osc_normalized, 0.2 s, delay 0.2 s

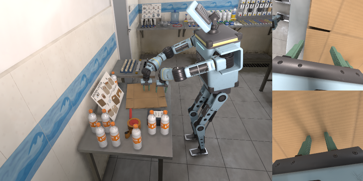R 564 -133 25, 1 0 -100, -100 -1 -1, 40. L 428 -42 53, 10 -6 -99, 99 -3 10, 80. Base. Camera 654 1379 1044, 1 -83 -56, -100 3 -7

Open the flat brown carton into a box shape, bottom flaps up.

[0.000, 0.000, 0.000, 0.000, 0.000, 0.000, 0.27, 0.003, -0.002, -0.098, 0.009, 0.001, -0.004, -0.46, 0.000, 0.000, 0.000]
